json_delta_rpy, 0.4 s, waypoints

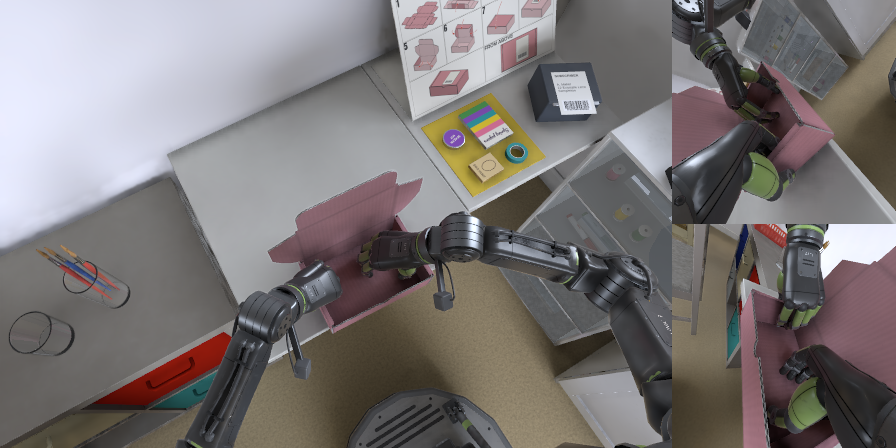R 471 -82 17, 0 1 -100, 62 79 0, 48, tips 15 16 124, 21 79 126, 4 79 125, -13 80 121, -27 82 109. L 506 59 24, 33 3 -94, 5 100 5, 3, tips 15 -34 122, 21 -52 125, 3 -53 125, -13 -53 122, -29 -51 110. Base. Camera 286 116 903, 34 -17 -92, -49 -87 -2

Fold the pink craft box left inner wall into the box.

{"right": {"position": {"x": -2.0, "y": -3.5, "z": 0.0}, "rotation": {"roll": -1.6, "pitch": 1.1, "yaw": -0.4}, "grip": 0.59, "thumb": {"thumb_x": -0.5, "thumb_y": -3.7, "thumb_z": 0.2}, "index": {"index_x": -0.2, "index_y": 2.8, "index_z": 0.2}, "middle": {"middle_x": 0.1, "middle_y": 1.8, "middle_z": 0.9}, "ring": {"ring_x": -0.1, "ring_y": 0.2, "ring_z": 0.0}, "little": {"little_x": -0.2, "little_y": 0.6, "little_z": -0.5}}, "left": {"position": {"x": -1.7, "y": 1.0, "z": -2.0}, "rotation": {"roll": -3.2, "pitch": -23.6, "yaw": 0.2}, "grip": 0.00, "thumb": {"thumb_x": 1.9, "thumb_y": -20.6, "thumb_z": -7.8}, "index": {"index_x": -1.8, "index_y": 15.2, "index_z": -6.4}, "middle": {"middle_x": 1.9, "middle_y": 8.8, "middle_z": -4.6}, "ring": {"ring_x": 0.9, "ring_y": 5.6, "ring_z": -3.0}, "little": {"little_x": 1.6, "little_y": 2.8, "little_z": -1.1}}, "base": {"forward": 0.5, "left": -0.2, "turn_left": 0.0}}
